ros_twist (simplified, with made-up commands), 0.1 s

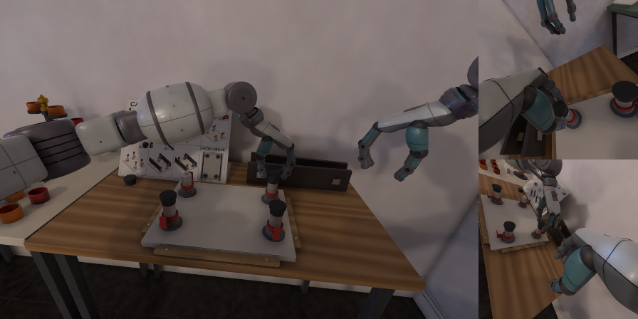R 844 -277 217, 0 1 -100, 53 85 1, 52, tips 21 22 153, 34 94 155, 9 94 155. L 870 -9 122, 0 -1 -100, -51 86 -1, 39, tips 21 -28 153, 34 -88 155, 9 -87 155. Camera 282 -114 436, 85 32 -43, 38 -93 5

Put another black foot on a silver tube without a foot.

right_twist: {linear: {x: 0.000, y: -0.001, z: 0.000}, angular: {x: 0.00, y: 0.00, z: 0.00}}
right_gripper: {position: 0.052}
right_thumb: {thumb_x: 0.000, thumb_y: 0.000, thumb_z: 0.000}
right_index: {index_x: 0.000, index_y: 0.000, index_z: 0.000}
right_middle: {middle_x: 0.000, middle_y: 0.000, middle_z: 0.000}
left_twist: {linear: {x: 0.000, y: -0.001, z: 0.000}, angular: {x: 0.00, y: 0.00, z: 0.00}}
left_gripper: {position: 0.046}
left_thumb: {thumb_x: 0.000, thumb_y: 0.017, thumb_z: -0.002}
left_index: {index_x: -0.005, index_y: -0.021, index_z: -0.005}
left_middle: {middle_x: 0.000, middle_y: -0.019, middle_z: -0.005}
